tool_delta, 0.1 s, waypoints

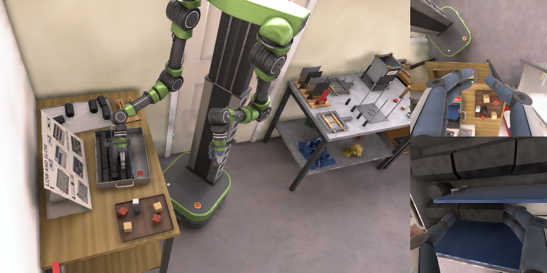R -213 1431 999, 5 97 -22, -25 23 94, 85, tips 0 -52 145, 12 51 146, -12 50 146. L 238 1221 905, 0 100 0, 26 0 -96, 21, tips 0 20 146, 12 -18 146, -12 -19 147. Base. Camera 1484, 12 76 64, 99 -16 0

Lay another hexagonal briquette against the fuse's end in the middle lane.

R501499489500500500505t500496500i500504500m500504500 L500500500500499501499i500500500m500500500 B500500500
